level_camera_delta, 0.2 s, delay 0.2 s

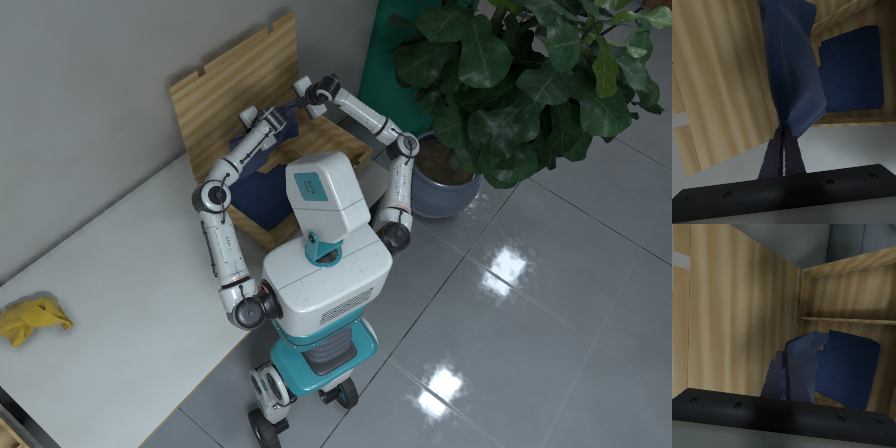R 15 1333 1404, -44 78 45, 59 63 -51, 7. L -135 1331 1239, -41 80 44, 61 60 -52, 5. Base. Camera 2528, 11 82 57, 99 -13 0

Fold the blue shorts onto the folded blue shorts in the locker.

R467532528505496506499 L472533523504496505495 B500500500
